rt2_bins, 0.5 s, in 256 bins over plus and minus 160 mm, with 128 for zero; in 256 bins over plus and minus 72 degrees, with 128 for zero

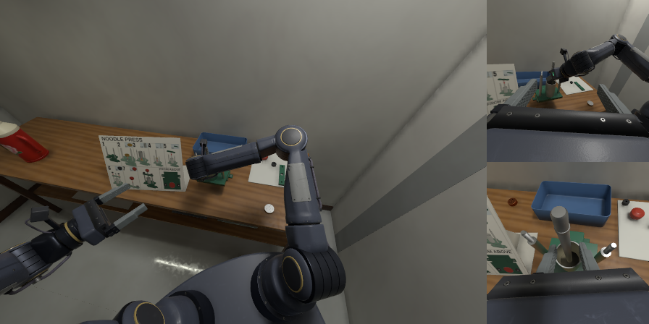R 587 -33 216, 70 -20 -68, -27 -96 0, 40. L 374 205 371, 51 -86 -7, -85 -51 12, 110. Base. Camera 48 -24 788, 64 -21 -74, -31 -95 0

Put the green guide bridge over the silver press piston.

0 81 106 131 129 129 125 126 128 128 128 128 128 128 0 128 128 128
